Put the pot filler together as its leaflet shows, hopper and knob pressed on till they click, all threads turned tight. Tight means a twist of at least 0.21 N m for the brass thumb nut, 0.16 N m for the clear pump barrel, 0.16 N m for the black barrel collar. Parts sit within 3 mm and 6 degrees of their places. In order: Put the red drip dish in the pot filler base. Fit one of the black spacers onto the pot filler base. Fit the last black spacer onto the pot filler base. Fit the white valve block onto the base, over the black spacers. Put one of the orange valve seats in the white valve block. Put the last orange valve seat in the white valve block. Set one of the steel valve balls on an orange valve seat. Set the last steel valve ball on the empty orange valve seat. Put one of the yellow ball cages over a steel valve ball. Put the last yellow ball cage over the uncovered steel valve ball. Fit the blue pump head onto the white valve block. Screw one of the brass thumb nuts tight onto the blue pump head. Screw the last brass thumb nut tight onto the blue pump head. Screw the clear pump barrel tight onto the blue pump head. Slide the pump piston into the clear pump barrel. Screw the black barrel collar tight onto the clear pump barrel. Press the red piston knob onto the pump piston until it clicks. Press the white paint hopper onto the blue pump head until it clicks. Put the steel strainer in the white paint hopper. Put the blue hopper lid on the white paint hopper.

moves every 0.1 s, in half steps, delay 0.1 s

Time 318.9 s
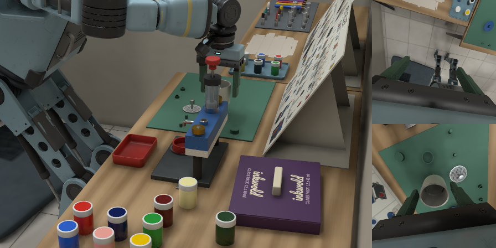C527 R519661614500600499407500537074e454596575 L502590739500600499475499403110e492564810

hold
hold
hold
R500498500
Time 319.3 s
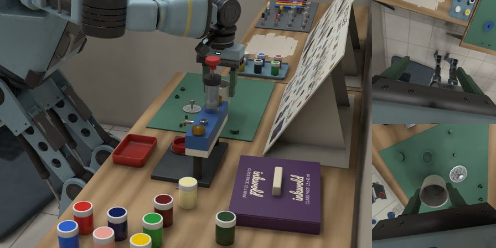C527 R519661614500600499407500537057e454596575 L502590739500600499475499403110e492564810

R500484500
R500466500500500500490
R500440500
R500420500
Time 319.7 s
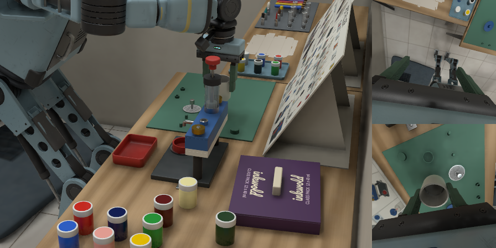C527 R519656614500600499407500537057e454595575 L502590739500600499475499403110e492564810

R499404499e500452503
R499398493e497450503
R497398477e489454497
R494402460
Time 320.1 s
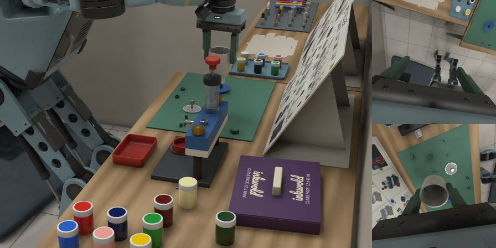C527 R519635613500600500407500537057e453586575 L502590739500600499475499403110e492564810

R491414443
R490420434499498501500
R488428424
R488434421
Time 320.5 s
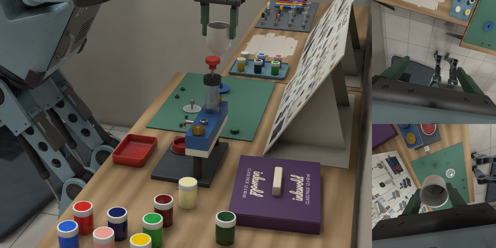C527 R516616600499600500407499536057e448579573 L502590739500600499475499403110e492564810

R488438415
R487444411499498499500e473476490
R486450407e473468493
R487454405e477472497
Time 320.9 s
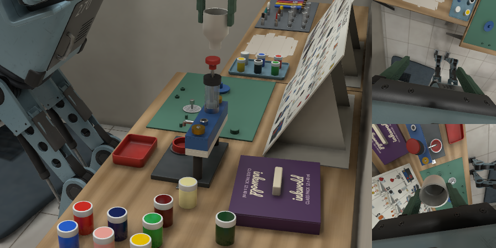C527 R513604582500600500407500535057e442574570 L502590739500600499475499403110e492564810

R487460402e489480500
R487468400
R486482398
R486496398
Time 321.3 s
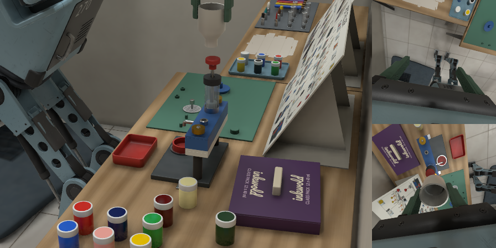C527 R510596561500600501406499535057e439569570 L502590739500600499475499403110e492564810

R487522411500498500500
R490548431
R494576458
R497592483
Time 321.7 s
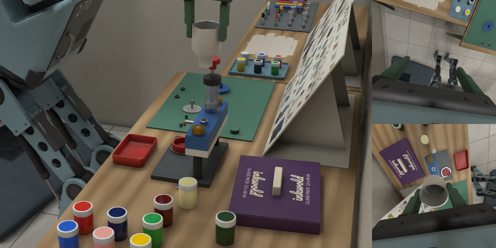C527 R507602544500600501406499535057e439572570 L502590739500600499475499403110e492564810

R499600496
R499596501
R500576503
R501550501
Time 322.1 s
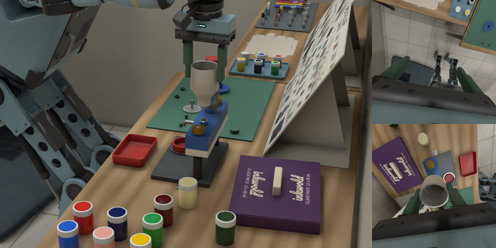C527 R506623543499600501406499535057e435581565 L502590739500600499475499403110e492564810

R500524500
hold
hold
hold
R501502501
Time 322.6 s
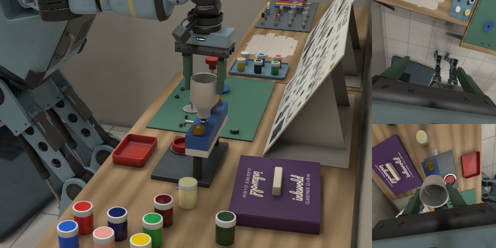C527 R506627543500600501406499535057e433584563 L502590739500600499475499403110e492564810

R501506501
R500508500
R500510500
R500510500
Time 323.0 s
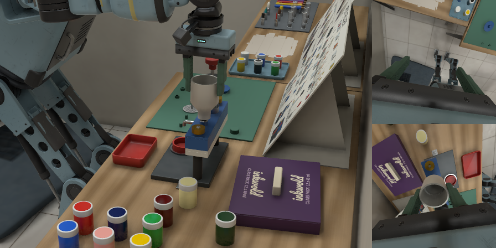C527 R506629543500600501406499535057e433585563 L502590739500600499475499403110e492564810

R500510500499500499500
R500508500
R499508499
R499510499
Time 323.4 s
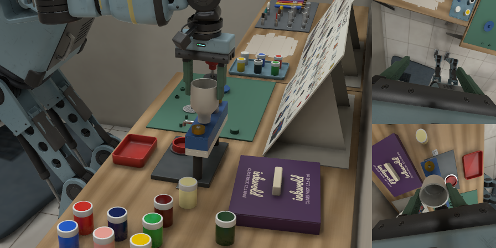C527 R506631543500600500406500535057e433585563 L502590739500600499475499403110e492564810

R500510500
R500506500
hold
R500500500
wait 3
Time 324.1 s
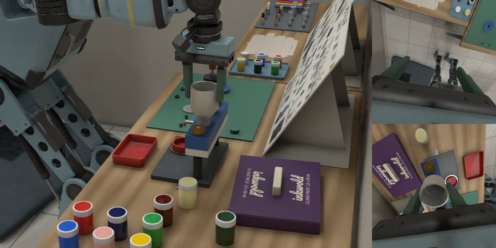C527 R506632543500600500406500535057e432586563 L502590739500600499475499403110e492564810

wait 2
R500504500
R500506500
R500510500
R500512500
R500516500
R500518500
R500522500
R500524500
hold
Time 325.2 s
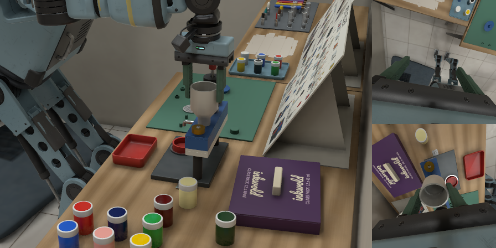C527 R506632543501600499406501535057e432586563 L501590739500600499475499403110e492564810

hold
R501528499
R501532499
R501534499
R500536500
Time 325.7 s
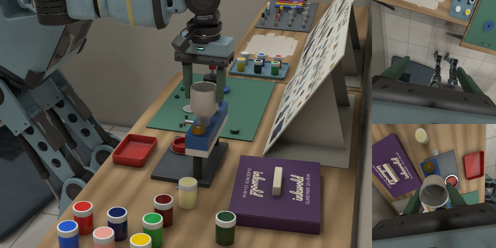C527 R506632543500600500406501535057e433586563 L501590739500600499475499403110e492564810

R500538500
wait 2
R500528500
R500520500
R500512500
R500506500
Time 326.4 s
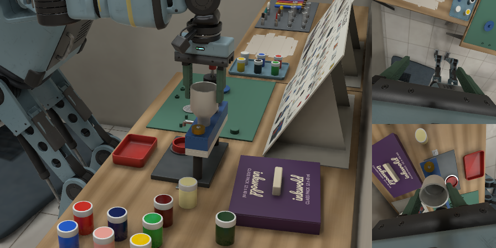C527 R506632543501600500406501535057e432587563 L501590739500600499475499403110e492564810

R500502500
R500498500
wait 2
R500498500500500500510
hold
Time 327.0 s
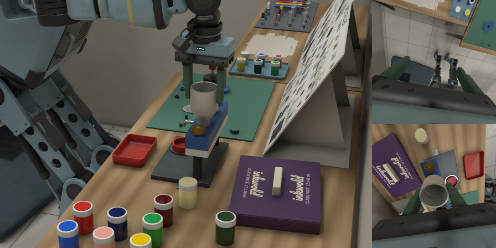C527 R506632543500600500406500535057e432586563 L502590739500600499475499403110e492564810

hold
hold
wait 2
R500480500
R501456501
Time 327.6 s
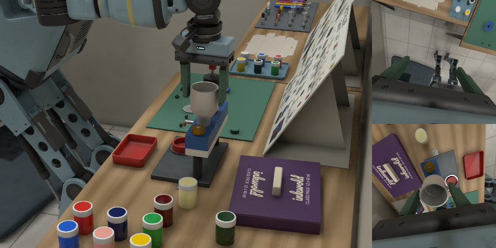C527 R506632543500600500406500535067e432586563 L502590739500600499475499403110e492564810

R501430504
R500416511
R499424538500498500500
R495444565
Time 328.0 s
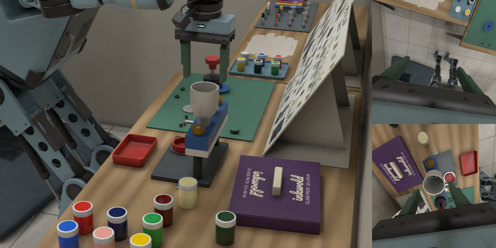C527 R506619544500600500406500535067e434581564 L502590739500600499475499403110e492564810

R492472588
R492492599501500501461e487494496
R492510605e492496497
R492522605
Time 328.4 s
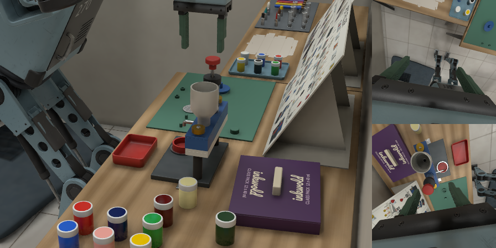C527 R505611561500600500406500534066e432578564 L502590739500600499475499403110e492564810

R490532603
R492538602501498501500
R492544599
R492550596
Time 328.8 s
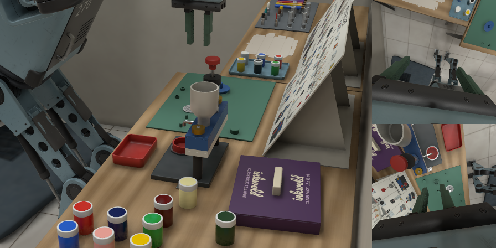C527 R504617583500600499406500534028e432580564 L502590739500600499475499403110e492564810

R492554593
R493558589e524510510
R493564583e530512513
R493570578e534518514
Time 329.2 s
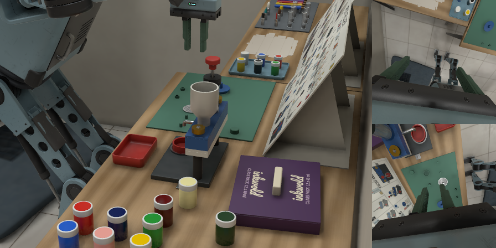C527 R503628603500600499406500533028e437582565 L502590739500600499475499403110e492564810

R493580569e533524515
R495588557
R499592535
R500592517
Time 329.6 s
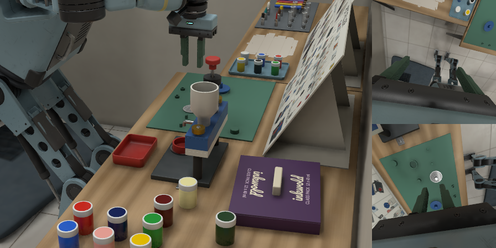C527 R502645618500600499406500533028e444587569 L502590739500600499475499403110e492564810

R500576506
R500552500
R500526500
hold
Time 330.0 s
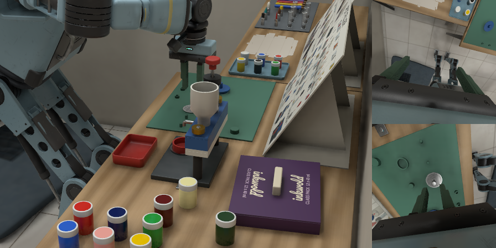C527 R502661620500600499406500533028e446595569 L502590739500600499475499403110e492564810

R500500500500498500500
hold
hold
R500516500
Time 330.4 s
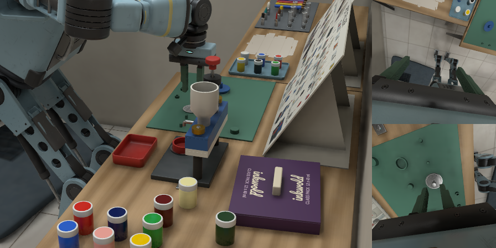C527 R502662620500600499405500532028e446596569 L502590739500600499475499403110e492564810

R500534500
R500542500e506512503
R501536499
R501522499
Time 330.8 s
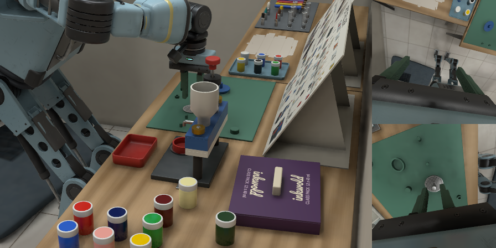C527 R502668620500600499405500532028e447598570 L502590739500600499475499403110e492564810

hold
hold
hold
R500500500500500500481
hold
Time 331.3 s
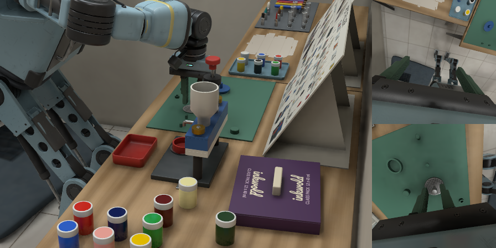C527 R502671620500600499405500532028e447599570 L502590739500600499475499403110e492564810

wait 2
R500500500500500500496
R500500500500500500496
R500490500
R500474500
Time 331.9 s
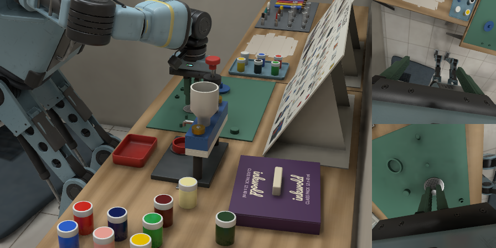C527 R502671620500600499405500532012e447599570 L502590739500600499475499403110e492564810

R500448500
R497424500
R499406490
R501400476e479452490
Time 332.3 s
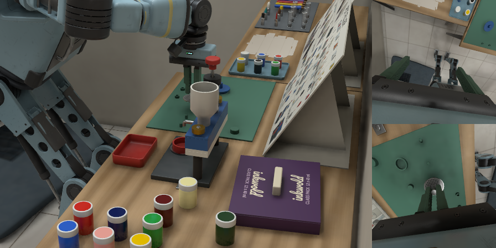C527 R502661620500600499405500532012e446594569 L502590739500600499475499403110e492564810

R504400456
R507406442
R504418431
R507420422
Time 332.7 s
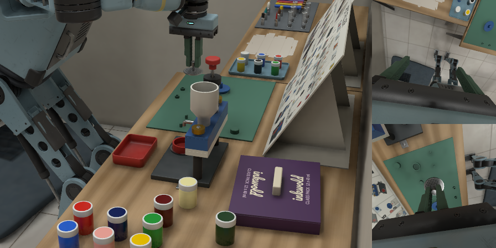C527 R502640612500600499405500532012e440586567 L502590739500600499475499403110e492563810

R507424417500502500500
R508430412
R508434409
R508440407497502500500
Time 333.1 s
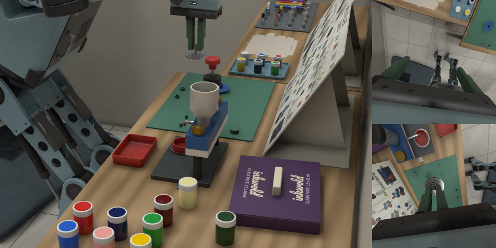C527 R503623594500600500406499533012e434581564 L502590739500600499475499403110e492563810

R508444404
R510448402e496478504
R510454400
R510460394
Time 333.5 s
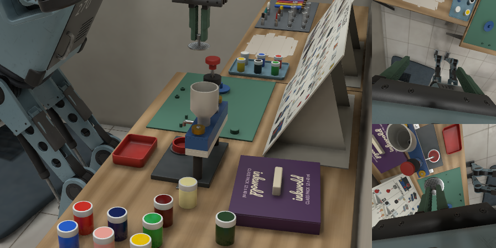C527 R504611574499600500406499534012e432578564 L502590739500600499475499403110e492564810

R510474394499502499500
R510496394
R508524412
R505554441
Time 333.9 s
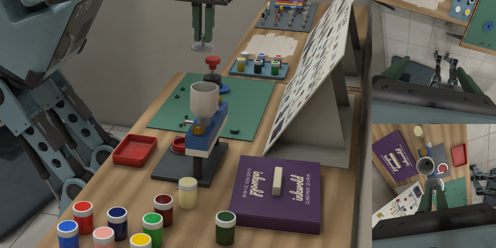C527 R506605551500600501406499535012e435575566 L502590739500600499475499403110e492564810

R504566470
R501560487
R500540497
R500518500
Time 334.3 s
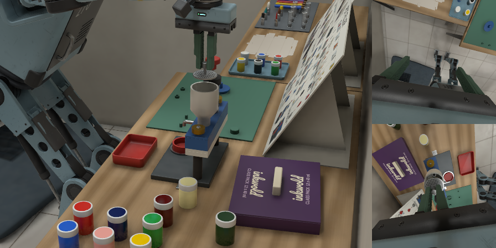C527 R506617543499600500406499535012e435580565 L502590739500600499475499403110e492564810

R501504501
hold
hold
R499502501
R500506503
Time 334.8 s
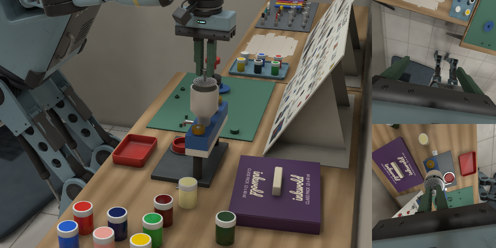C527 R506619543500600500406500535012e435581565 L502590739500600499475499403110e492564810

R501510501
R500510500
R500510500
R500512500
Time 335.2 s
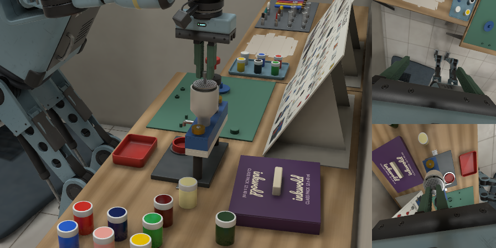C527 R506621543500600500406500535012e435582564 L502590739500600499475499403110e492564810

R500510500
hold
hold
hold
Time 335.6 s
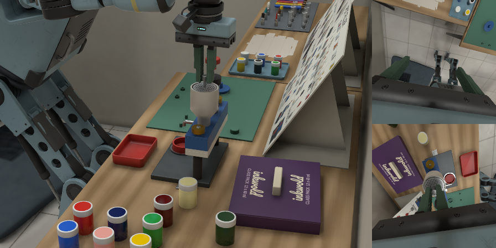C527 R506622543500600500406500535012e434583564 L502590739500600499475499403110e492564810

R500510500
R500522500
R500530500
R500530500
R500528500
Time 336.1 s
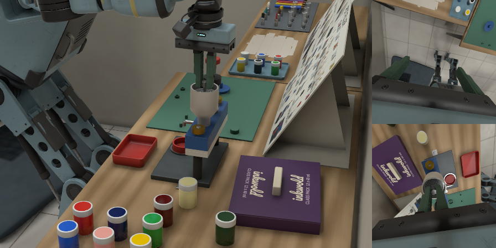C527 R506626543500600500406500535012e434585564 L502590739500600499475499403110e492564810

R500524500
R500514500
R500506500
hold
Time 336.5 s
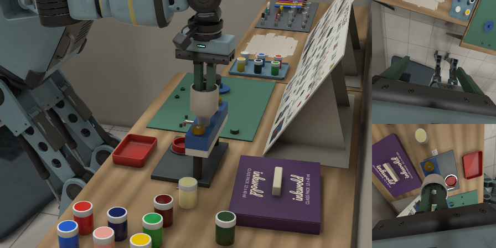C527 R506631543500600500406500535012e433587563 L502590739500600499475499403110e492564810

hold
R500502500501500501510
R500502500500500500507
R500500500500500500500
hold
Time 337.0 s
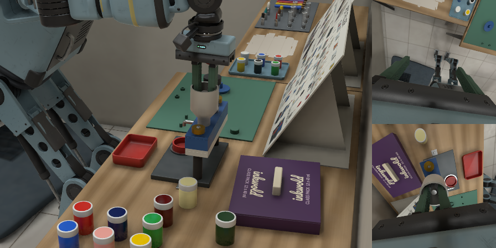C527 R506632543499600500406499535019e433587563 L502590739500600499475499403110e492564810

hold
hold
R500478500e504486501
R501454499e506472508
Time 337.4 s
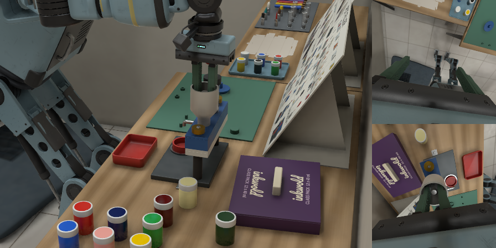C527 R506631543499600500406499535019e433587563 L502590739500600499475499403110e492564810

R503428500e509466511
R501418507
R506422528
R507446555
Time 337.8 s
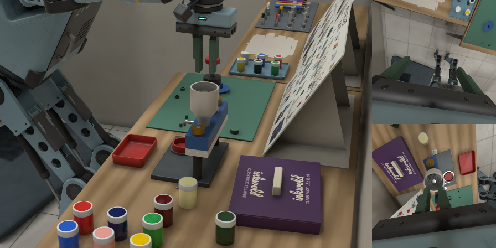C527 R507615544500600501406499535019e435580565 L502590739500600499475499403110e492564810

R510472581500498500500
R512494599500498500514
R513512606
R513522606
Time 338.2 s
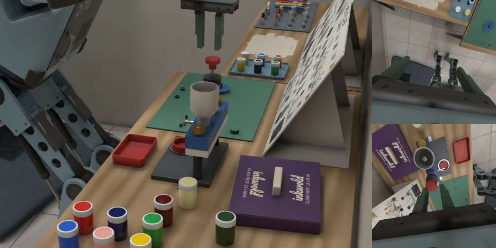C527 R509611562500600500406500534032e436577566 L502590739500600499475499403110e492564810

R512528605500498500500
R510532603e518500510
R512536602
R512538602
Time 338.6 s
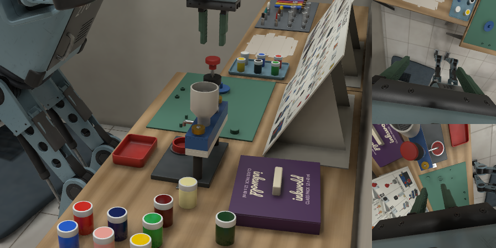C527 R512617585500600499406500533033e439579567 L502590739500600499475499403110e492564810

R512540599503498500500
R512544599
R512546596
R512548596
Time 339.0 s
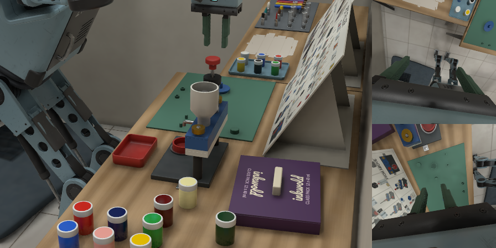C527 R515626606500600499405500532033e446581571 L502590739500600499475499403110e492564810

R512548593500498500500e545508534
R512550593
R510554592
R510560592
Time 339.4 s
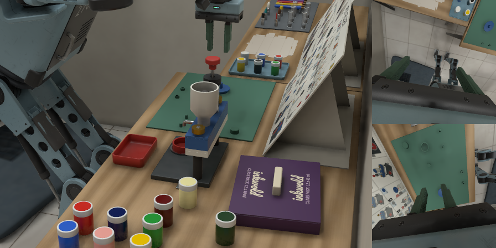C527 R518637626500600499405500532033e456583579 L502590739500600499475499403110e492564810

R510560586501498501500
R509564585
R510570575
R507574564
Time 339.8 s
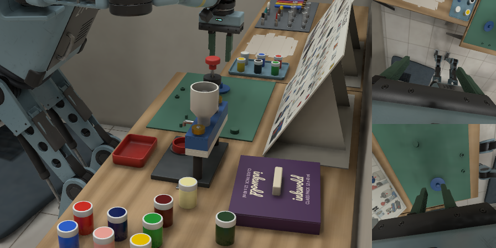C527 R521650645499600499405499531033e467589589 L502590739500600499475499403110e492564810

R506562537
R501546513
R501526501
hold
